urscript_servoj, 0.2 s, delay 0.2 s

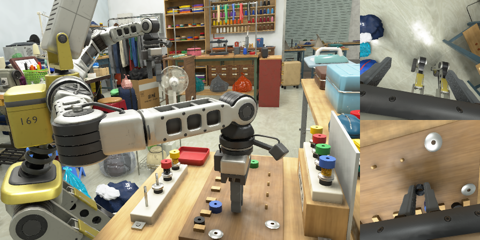R joints 72 94 -70 94 -89 92 -138, 341 -535 26, 0 0 -100, -65 -76 0, 17. L joints 135 44 -110 100 123 -97 52, 404 199 212, 0 0 -100, 0 -100 0, 110. Torso joints 285. Base. Camera 32 -1014 377, 35 89 -27, 92 -38 -6
servoj([1.2488, 1.6324, -1.2152, 1.6490, -1.5507, 1.6043, -2.4076]) # right
rq_move(216) # right
servoj([2.3553, 0.7617, -1.9259, 1.7403, 2.1468, -1.6924, 0.9132]) # left
rq_move(0) # left
set_torso([0.285])
set_base([0.000, 0.000, 0.0000])

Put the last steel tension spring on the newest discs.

servoj([1.3078, 1.6426, -1.1174, 1.6859, -1.5319, 1.7584, -2.3769]) # right
rq_move(255) # right
servoj([2.3558, 0.7627, -1.9258, 1.7414, 2.1468, -1.6923, 0.9134]) # left
set_base([0.000, 0.000, 0.0003])
